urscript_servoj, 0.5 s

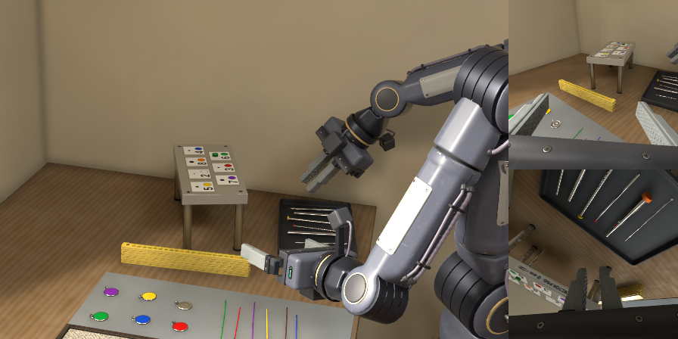R joints -63 39 -35 94 21 28 112, 502 112 120, 45 40 -80, -89 17 -42, 15. L joints 70 -8 -7 141 85 76 19, 316 375 140, 97 -17 -17, -20 -97 -15, 110. Torso joints 375. Camera -488 1219 760, 66 -64 -39, -68 -73 6
servoj([-1.0995, 0.6766, -0.6189, 1.6478, 0.3578, 0.4864, 1.9580]) # right
rq_move(221) # right
servoj([1.2265, -0.1309, -0.1248, 2.4533, 1.4749, 1.3294, 0.3348]) # left
rq_move(0) # left
set_torso([0.375])

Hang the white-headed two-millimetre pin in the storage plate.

servoj([-1.1866, 0.7406, -0.7370, 1.7147, 0.5369, 0.6089, 2.4150]) # right
